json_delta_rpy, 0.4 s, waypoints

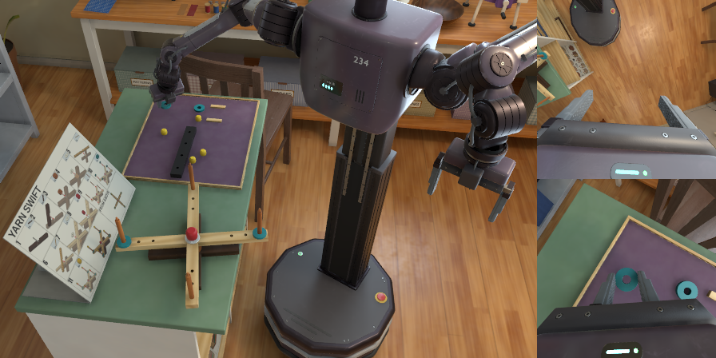R 27 -739 880, -21 -41 -89, -89 46 0, 36. L 330 358 1329, 0 0 -100, 0 100 0, 110. Base. Camera 1098 418 2084, -58 -38 -72, -56 83 1

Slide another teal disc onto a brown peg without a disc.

{"right": {"position": {"x": 99.8, "y": 102.8, "z": 34.0}, "rotation": {"roll": 0.2, "pitch": 0.0, "yaw": 19.9}, "grip": 0.30}, "left": {"position": {"x": 0.1, "y": 0.6, "z": -0.2}, "rotation": {"roll": -0.1, "pitch": 0.0, "yaw": 0.0}}, "base": {"forward": 0.1, "left": 0.1, "turn_left": 0.0}}
